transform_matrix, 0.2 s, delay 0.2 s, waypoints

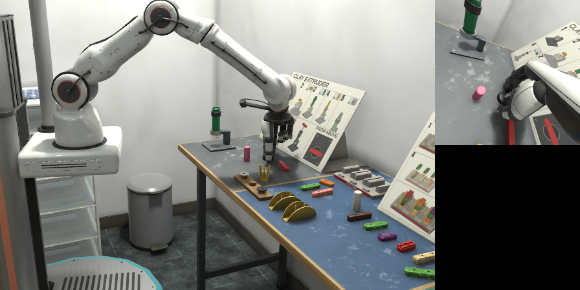R 703 12 25, -1 0 -100, 30 95 0, 54, tips 22 28 177, 33 104 178, 9 104 178, -14 57 94, -30 55 84. Base. Camera 278 -1434 549, 15 94 -32, 99 -16 1
matrix: -0.953 0.301 -0.010 0.703 0.301 0.954 0.004 0.012 0.011 0.001 -1.000 0.025; gripper: 0.054; thumb: 0.022 0.028 0.177; index: 0.033 0.104 0.178; middle: 0.009 0.104 0.178; ring: -0.014 0.057 0.094; little: -0.030 0.055 0.084
base: 0.000 0.000 0.000

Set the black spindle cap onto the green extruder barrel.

matrix: -0.953 0.301 -0.010 0.703 0.301 0.954 0.004 0.011 0.010 0.001 -1.000 0.025; gripper: 0.043; thumb: 0.022 0.035 0.176; index: 0.033 0.100 0.178; middle: 0.009 0.099 0.178; little: -0.029 0.055 0.084
base: 0.000 0.000 -0.001
